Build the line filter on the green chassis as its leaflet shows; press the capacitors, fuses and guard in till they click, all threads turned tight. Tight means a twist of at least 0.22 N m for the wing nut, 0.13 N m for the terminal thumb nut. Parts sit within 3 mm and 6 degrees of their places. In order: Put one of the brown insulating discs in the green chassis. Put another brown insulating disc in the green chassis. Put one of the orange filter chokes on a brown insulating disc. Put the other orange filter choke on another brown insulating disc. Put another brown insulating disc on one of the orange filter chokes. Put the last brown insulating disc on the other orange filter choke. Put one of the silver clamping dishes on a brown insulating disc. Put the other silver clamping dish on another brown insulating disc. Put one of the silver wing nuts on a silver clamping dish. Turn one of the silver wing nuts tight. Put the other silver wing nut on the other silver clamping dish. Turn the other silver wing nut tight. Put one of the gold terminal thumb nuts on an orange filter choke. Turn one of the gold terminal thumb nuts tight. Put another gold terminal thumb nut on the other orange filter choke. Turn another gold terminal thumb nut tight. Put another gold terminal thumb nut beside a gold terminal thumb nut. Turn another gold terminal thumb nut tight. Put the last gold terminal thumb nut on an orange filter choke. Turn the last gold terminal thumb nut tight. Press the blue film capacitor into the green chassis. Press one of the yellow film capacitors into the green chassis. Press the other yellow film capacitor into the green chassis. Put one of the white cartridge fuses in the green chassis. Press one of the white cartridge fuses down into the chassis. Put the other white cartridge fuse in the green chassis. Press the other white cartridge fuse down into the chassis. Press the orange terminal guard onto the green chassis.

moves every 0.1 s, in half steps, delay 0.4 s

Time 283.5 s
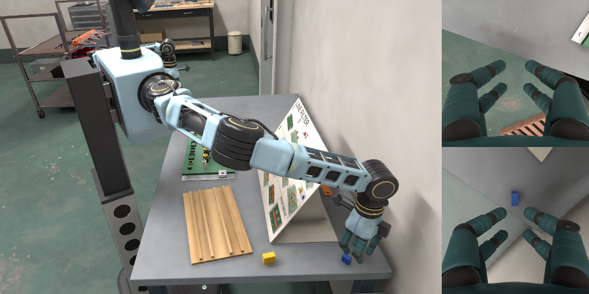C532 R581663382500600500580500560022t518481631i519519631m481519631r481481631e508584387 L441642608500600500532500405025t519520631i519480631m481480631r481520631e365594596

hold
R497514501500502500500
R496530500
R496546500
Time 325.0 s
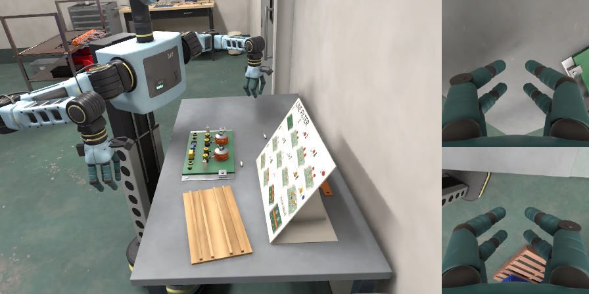C532 R420630421501600500505500400024t519480631i519520631m481520631r481480631e351589450 L537642597500600500437500422025t519520631i519480631m481480631r481520631e487594653

L514506488500484500500t500501500i500499500m500499500r500501500
L533512468500464500500
L560522438500434500500
L583530414501410498500
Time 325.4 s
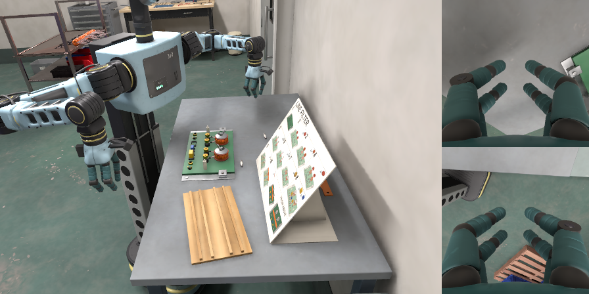C532 R420630420500600500505500400024t519480631i519520631m481520631r481480631e351589449 L537642596500600500437500422025t519520631i519480631m481480631r481520631e487594653

L599536398501392498500
L609540390499382497500
L608540387499378497500
L609540385499378495500
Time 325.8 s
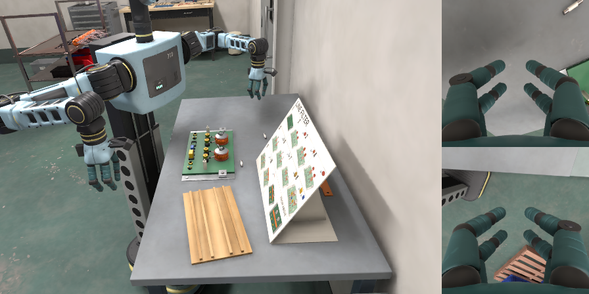C532 R420630420501600500505500400024t519480631i519520631m481520631r481480631e351589449 L543645590499600500458500409027t519521631i519479631m481479631r481521631e500587649

L609538385499378495500
L608540387499380495500
L607538389499380495500
L602538393499386495500
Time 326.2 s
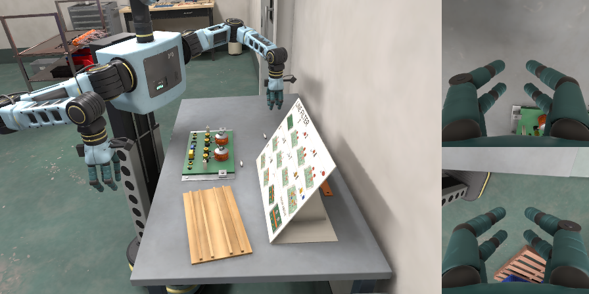C532 R420630420500600500505500400024t519480631i519520631m481520631r481480631e351589450 L562652572498600501525502403027t519521631i519479631m481479631r481521631e522577629

L583530410499406495500
L560522433499430495500
L534512462499460495500
L514504485498480496500
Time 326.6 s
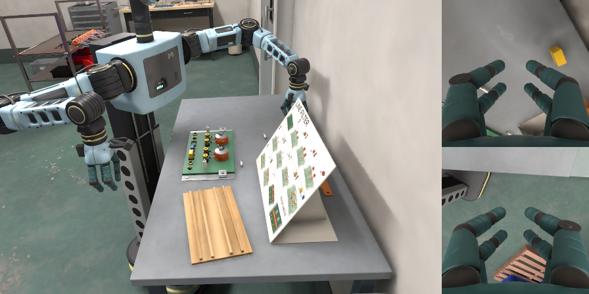C532 R420630420500600500505500400024t519480631i519520631m481520631r481480631e351589450 L580659553498600501582502443027t519521631i519479631m481479631r481521631e534579603

hold
hold
hold
L503514495
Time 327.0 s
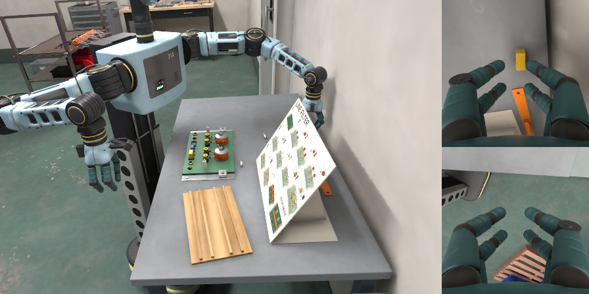C532 R420630420500600500505500400024t519480631i519520631m481520631r481480631e350589450 L590663541499600501598501478027t519521631i519479631m481479631r481521631e536584589

L505528491500502500500
L504546489
L502552492
L500544496
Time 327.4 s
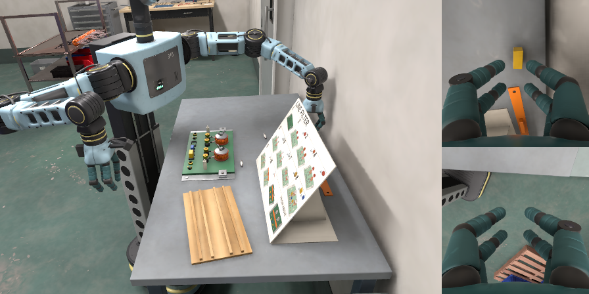C532 R420630420500600500505500400024t519480631i519520631m481520631r481480631e351589450 L591663541500600500598500480027t519521631i519479631m481479631r481521631e536584589

L500530500
L497516501
hold
hold
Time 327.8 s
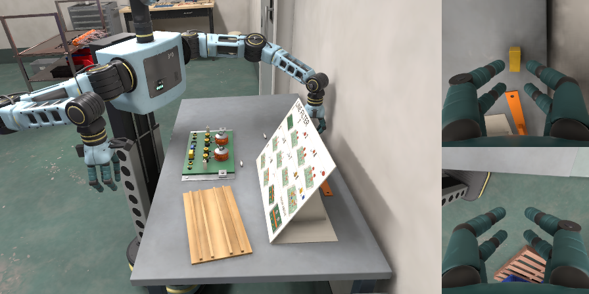C532 R420630420500600500505500400024t519480631i519520631m481520631r481480631e350589450 L591670539499600500598501479027t519521631i519479631m481479631r481521631e535589584

Lt500494500i500505500m500505500r500495500
hold
Lt500494500i500505500m500505500
Lt500494500i500505500m500505500r500495500
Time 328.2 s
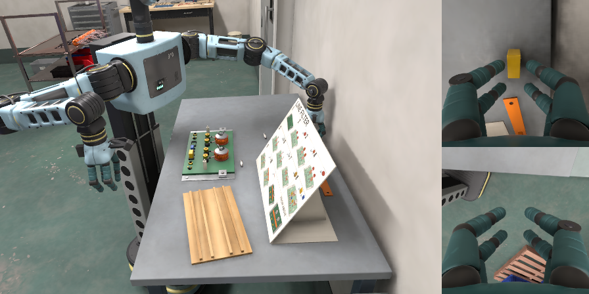C532 R420630420500600500505500400024t519480631i519520631m481520631r481480631e350589450 L591673539500600500598500479027t519521631i519479631m481479631r481521631e535591583

Lt500494500i500505500m500505500
Lt500499499i500501500m500505500r500495500
Lt500497499i500503499m500501500r500499500
Lt500492497i500511496m500508497r500492497
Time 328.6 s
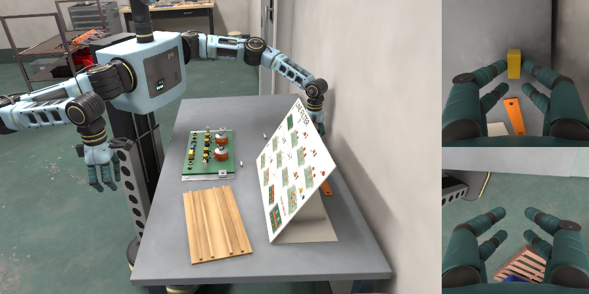C532 R420630420500600500505500400024t519480631i519520631m481520631r481480631e350589450 L591673539500600500598500479015t519515631i519483631m481484631r481516631e535591583

Lt500486494i500520491m500516492r500485492
Lt500484492i500525488m500520489r500481490
Lt500485493m500514492
Li500525488m500514492
